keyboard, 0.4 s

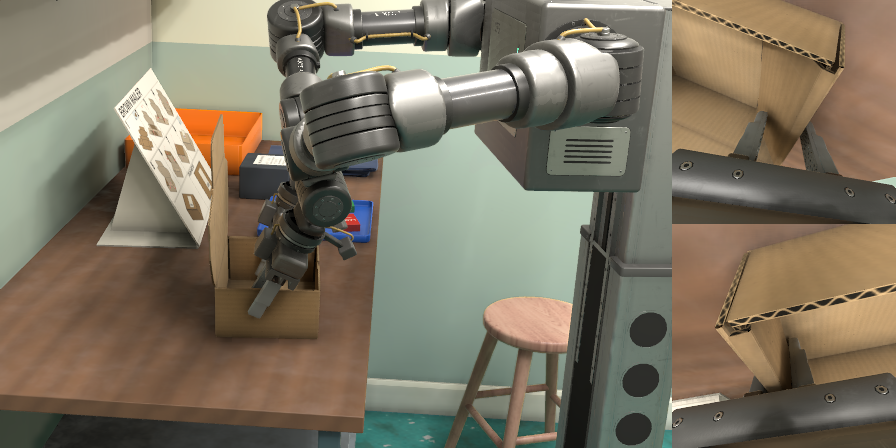R -103 627 1623, -39 92 -2, 4 0 -100, 14. L -96 593 1404, -45 87 19, 4 23 -97, 41. Base. Camera 653, 1 32 95, 100 -4 0

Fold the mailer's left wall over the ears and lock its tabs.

L> f19 s2 k12 x7
